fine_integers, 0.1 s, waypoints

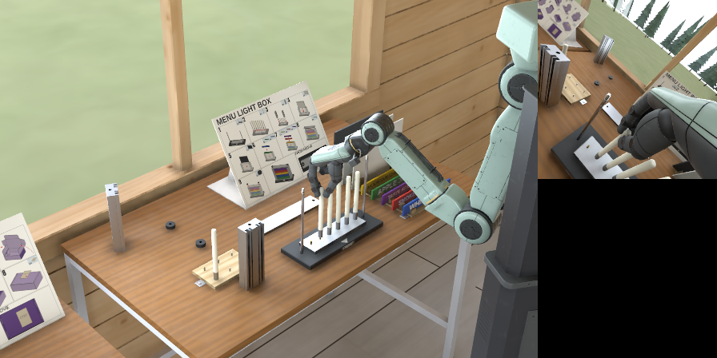R 410 372 196, 3 7 -100, 69 72 8, 2, tips 19 44 148, 31 65 150, 8 65 149, -14 51 67. Base. Camera -1341 904 1344, 84 -18 -52, -21 -98 -1
40990,37224,19645,11688,29086,1256,210,1936,4369,14840,3128,6498,15045,838,6480,14924,-1425,5126,6740,0,0,0

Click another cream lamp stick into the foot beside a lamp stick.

41001,37250,19254,11653,29008,1260,0,2336,6069,14240,2828,5398,14645,738,5880,14624,-1429,5132,6739,-2,0,1
